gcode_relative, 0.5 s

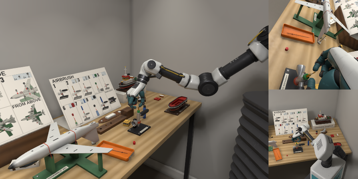R 577 -317 127, -7 5 -100, 82 58 -3, 8, tips 18 30 107, 18 63 108, 6 43 71, -10 42 62, -21 40 57. Base. Camera 641 625 538, -5 -95 -31, -100 5 0

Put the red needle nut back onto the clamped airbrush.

G91 G1 X-0.1 Y0.6 Z14.1 A0.0 B0.0 C0.0 S8.5
M100 (thumb) -1.1 0.3 -0.5
M100 (middle) 0.0 0.6 1.8
M100 (ring) 0.0 -1.0 2.5
M100 (little) -0.4 -1.1 2.4
